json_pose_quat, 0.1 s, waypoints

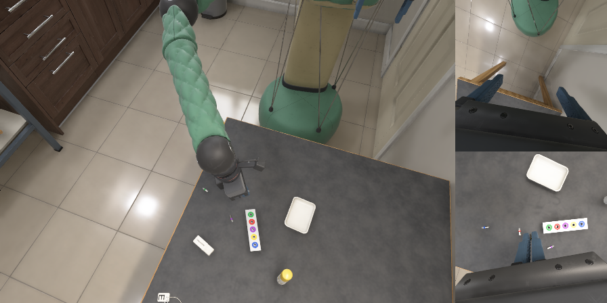R 972 -246 859, -5 35 -94, 92 38 10, 5. L 440 61 1088, 0 0 -100, 0 100 0, 110. Camera 1307 -224 1627, -51 -10 -86, -19 98 -1
{"right": {"position": [0.972, -0.246, 0.859], "rotation": [0.118, -0.541, -0.822, -0.136], "gripper": 0.005}, "left": {"position": [0.440, 0.061, 1.088], "rotation": [0.001, 0.001, -1.000, -0.001], "gripper": 0.110}}

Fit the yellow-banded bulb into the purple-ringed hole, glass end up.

{"right": {"position": [0.990, -0.233, 0.859], "rotation": [0.047, -0.537, -0.838, -0.087]}, "left": {"position": [0.440, 0.060, 1.089], "rotation": [0.000, 0.000, -1.000, -0.001]}}
